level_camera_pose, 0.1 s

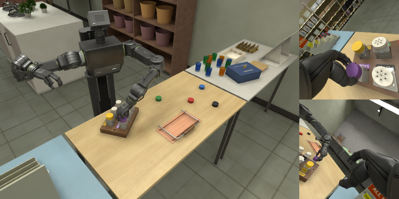R -470 617 894, 47 87 -18, 81 -50 -31, 55, tips 12 6 104, 20 73 105, 5 73 105, -8 34 55, -18 33 50. L -142 859 921, 2 100 0, 89 -1 45, 37, tips 13 -13 104, 20 -64 106, 5 -62 105, -9 -36 47, -18 -35 43. Base. Camera 970, 1 61 79, 100 -2 0
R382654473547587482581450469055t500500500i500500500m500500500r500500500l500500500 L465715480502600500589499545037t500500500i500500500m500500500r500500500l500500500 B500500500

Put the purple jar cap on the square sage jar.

R382654473547587482581450469054m500501500r500500499 L464715480500600500600500509022t500485497i499510499m500508498l501501500
